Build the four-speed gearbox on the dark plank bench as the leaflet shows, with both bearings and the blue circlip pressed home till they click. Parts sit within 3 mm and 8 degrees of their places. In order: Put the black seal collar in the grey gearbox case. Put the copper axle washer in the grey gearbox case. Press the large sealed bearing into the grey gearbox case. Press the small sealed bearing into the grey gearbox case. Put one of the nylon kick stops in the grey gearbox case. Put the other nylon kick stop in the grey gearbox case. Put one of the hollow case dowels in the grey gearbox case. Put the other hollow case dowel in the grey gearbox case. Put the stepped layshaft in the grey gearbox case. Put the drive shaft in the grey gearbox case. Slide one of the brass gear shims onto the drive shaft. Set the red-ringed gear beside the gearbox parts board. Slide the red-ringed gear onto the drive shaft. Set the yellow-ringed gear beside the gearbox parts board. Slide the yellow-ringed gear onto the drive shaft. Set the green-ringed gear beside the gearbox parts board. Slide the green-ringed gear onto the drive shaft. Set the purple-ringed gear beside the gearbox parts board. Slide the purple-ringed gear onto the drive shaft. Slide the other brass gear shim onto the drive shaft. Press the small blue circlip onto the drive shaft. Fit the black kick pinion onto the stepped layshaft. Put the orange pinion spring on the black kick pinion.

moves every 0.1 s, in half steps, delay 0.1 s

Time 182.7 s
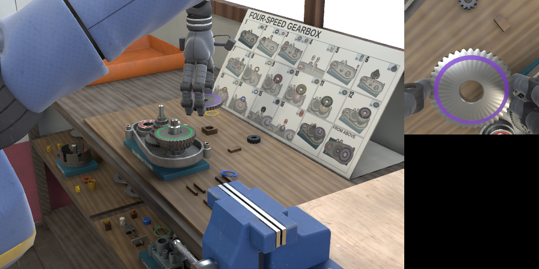C524 R496618575500600501472501404095t500439677i515557678m485556678e538501482

R457436402e509468424
R456442397e508472422
R454454397e497460423
R454476397e491456426
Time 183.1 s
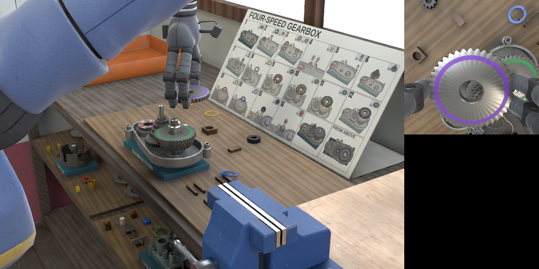C524 R488606554501600502472502404095t500439677i515557678m485556678e540494465

R460506415e500482449
R477538449e514516483
R490542479e515526506
R496522493e507516504
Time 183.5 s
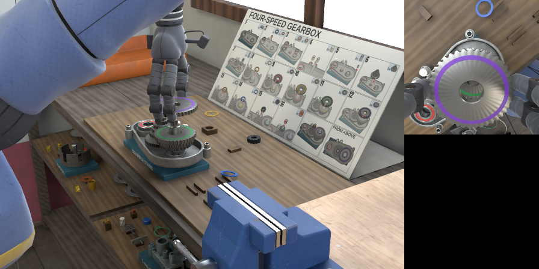C524 R482611539501600501472501404095t500439677i515557678m485557678e540489455

Re502506499
hold
R496492499
hold
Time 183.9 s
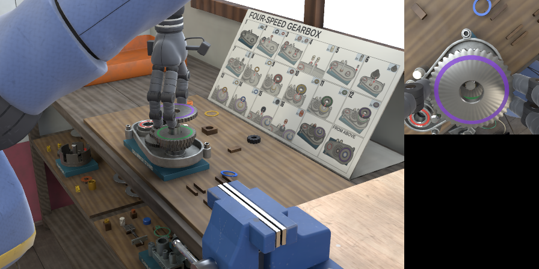C524 R482612539500600500472500404095t500439677i515557678m485557678e541491456

hold
R500496502
hold
hold
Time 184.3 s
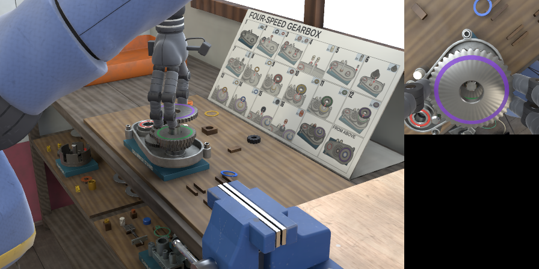C524 R482613539500600500472500404095t500439677i515557678m485557678e541491456

hold
R496508499
R496520499
R496526499
R496524501
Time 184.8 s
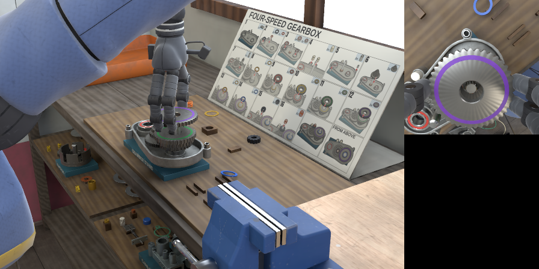C524 R482614539500600500472500404095t500439677i515557678m485557678e542493457

R496526499e507518512
R498526500e506516510
R498514500
R496502499
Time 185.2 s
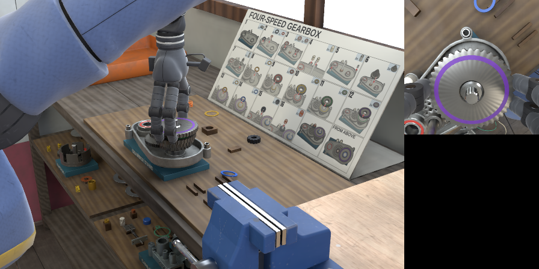C524 R482622539500600500472500404095t500439677i515557678m485557678e543496460

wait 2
R498498500t500513500i500490500m500490500
Rt500504500i500496500m500497500
Rt500499500i500501500m500501500
Rt500498500i500502500m500502500
Rt500497500i500503500m500503500
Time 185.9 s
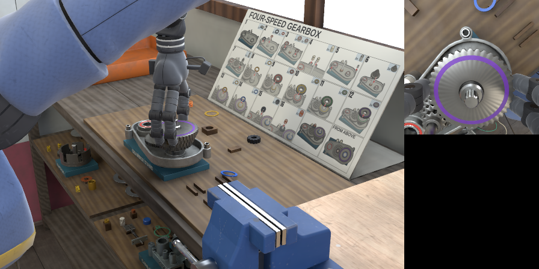C524 R482623539500600500472500404098t500437676i515558678m485558678e543497460

Rt500496500i500504500m500504500
R496498499i500505500m500505500
Rt500499500
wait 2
R498494500
R498474500
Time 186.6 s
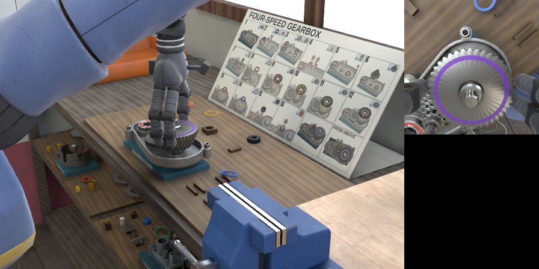C524 R482623539500600500472500404107t500434676i515563678m485563678e543497460

R496456501
R496464499
hold
hold
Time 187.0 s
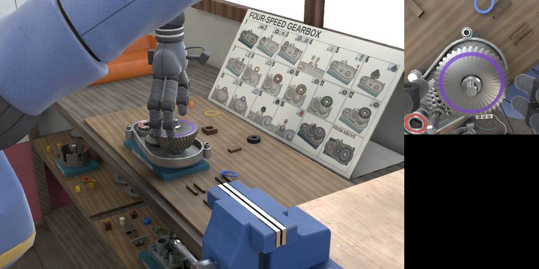C524 R482617539500600501472501404107t500434676i515563678m485563678e542494458

hold
R501472515500502500500t500507500i500495500m500496500
R505450532t500515500i500487500m500488500e483474502
R515456569500504500500t500513500e478478532
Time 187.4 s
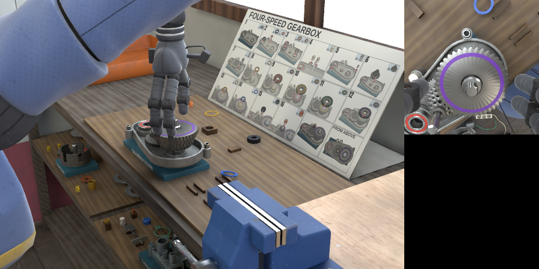C524 R482615540500600500471500404105t500436677i515563678m485563678e542493458

R525480604500508500500i500487500m500488500e479494565
R533504625500510500500i500488493m500488495
R534516627500512498500t500502500i500488489m500488490
R533522625500512498500t500507495i500487483m500488485e478524593
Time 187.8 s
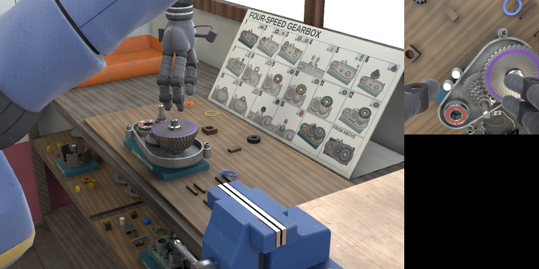C524 R487610560499600499467499406077t500448677i515547677m485548677e537490470

R531520624502512499500t500511489i500489488m500488486e472522592
R531520624503512497500t500512486i500496493m500496493e470526592
R531522624503512497500t500512486i500497498m500496496e470532594
R533530625503512497500t500508495i500498499m500502500e466538595
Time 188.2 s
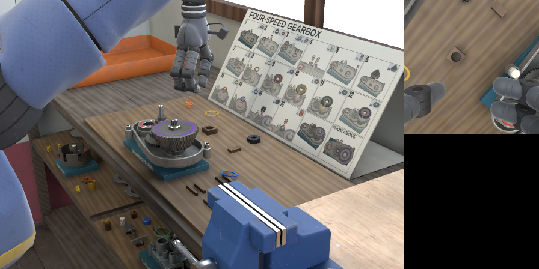C524 R494615586499600498458498409051t500459667i515533661m485533661e530495490

R532538620505512497500t500502505i500495499m500498499e464544592
R527556611504510499500t500496504i500499500m500498499
R524570598503508497500t500500496
R518584566503508497500t500500495i500501500
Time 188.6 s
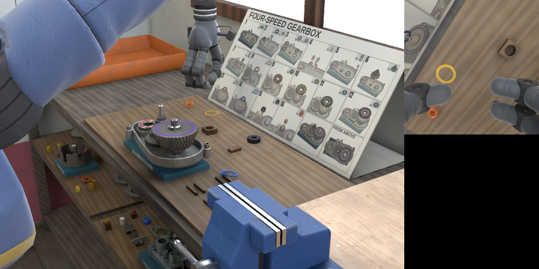C524 R501623612499600499451498413044t500464665i515530660m485533660e522504510

R508580537t500505495i500497499m500496499
R504550511t500502498i500501500m500499500
Ri500498500m500498500
Ri500502501m500501501
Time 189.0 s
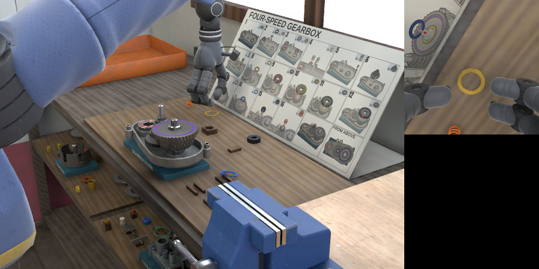C524 R504639622499600499448499415040t500467659i515529659m485530659e520515520

hold
hold
Ri500501500m500501500
hold
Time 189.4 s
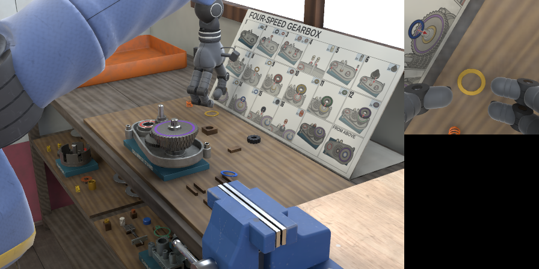C524 R504639622500600500448500415041t500467658i515531660m485530660e520515520

hold
hold
R499518498
R499538498
R499544498e501528515
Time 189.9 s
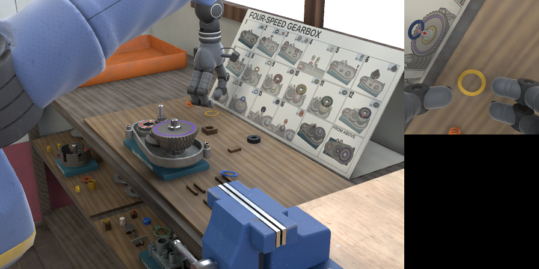C524 R504640621500600500448500415041t500467658i515531660m485531660e521516520

R498534500
R496516499
R496504499
hold
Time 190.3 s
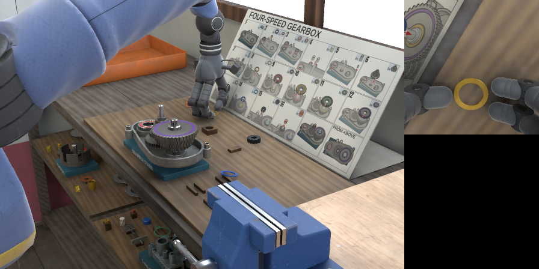C524 R504647621500600500448500415041t500467658i515531660m485530659e521519521

hold
Rt500506501i500496501m500496501
hold
hold
Rt500503500i500495500m500495500
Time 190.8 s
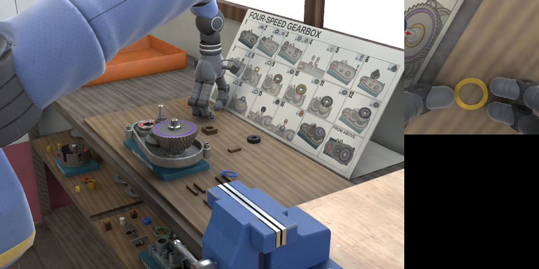C524 R504647621500600500448500415035t500471659i515528660m485528660e521520521

Rt500502500i500495500m500495500
Rt500497500i500495500m500500501
Rt500499499i500499500m500499500
Rt500502498i500498499m500498499
Rt500506498i500498499m500496499
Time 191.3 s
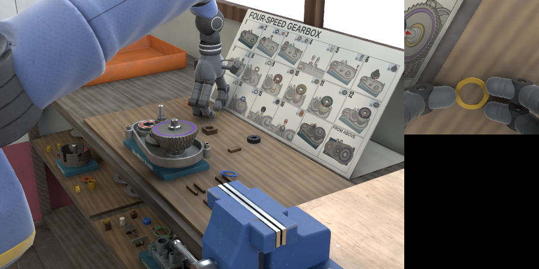C524 R504647621500600500448500415031t500471659i515524660m485526660e521520521

Ri500497499m500496499
Rt500506498i500495499m500494499
hold
Rt500506498
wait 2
R498498500
R496490499
R495466495
R493440484
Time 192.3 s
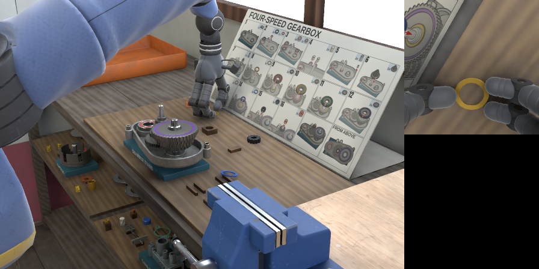C524 R504647621500600500448500415031t500472659i515524660m485525660e521519521

R486420454
R477418423
R470426399e535448420
R466442383e537454412
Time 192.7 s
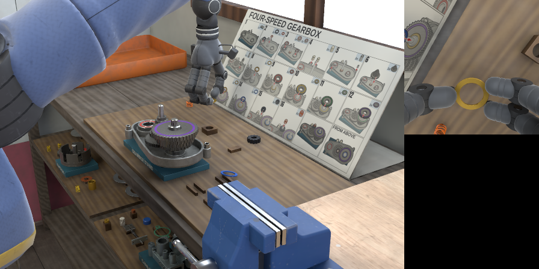C524 R502633612501600501448501415031t500472659i515524660m485525660e525509511

R463452376498502501500e537462410
R464456374e537472410
R462456374e534472407
R462458372e530474408
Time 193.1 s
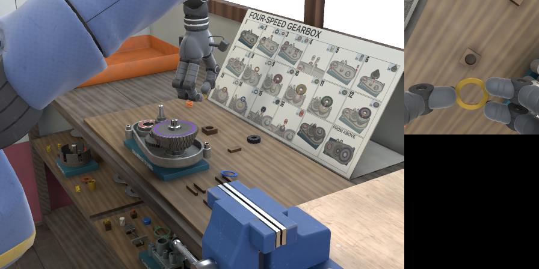C524 R495622587501600501447502415031t500472659i515524660m485525660e533500491

R462456372e526476407
R462458372e522478405
R462466374e520484406
R463478378e520492414
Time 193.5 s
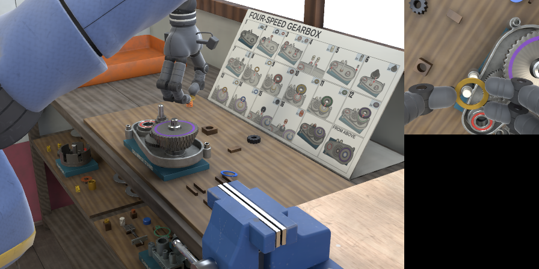C524 R488613560501600502447502415031t500472659i515524660m485525660e539494470

R470510407e521510443
R481536440
R490532473
hold
